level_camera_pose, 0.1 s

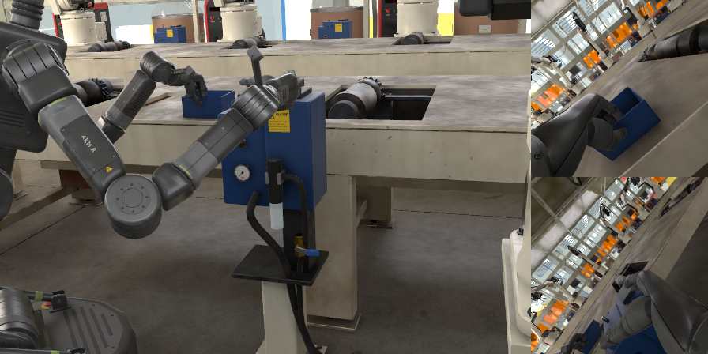R -4 192 1373, -35 -4 94, 94 -3 34, 96, tips 15 -12 123, 21 106 124, 4 106 125, -13 107 122, -28 104 102. L -224 325 1882, 22 91 36, -46 42 -78, 0, tips 16 -40 123, 24 -54 125, 5 -52 124, -12 -49 122, -27 -52 108. Camera 1059, -2 30 95, 100 5 0
R499548593465496594594497534096t500500500i500500500m500500500r500500500l500500500 L444581721522591536454542422000t500500500i500500500m500500500r500500500l500500500

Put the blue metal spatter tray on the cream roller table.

L444581721521591535454541422000t500501500i499499500m499499500r500499500
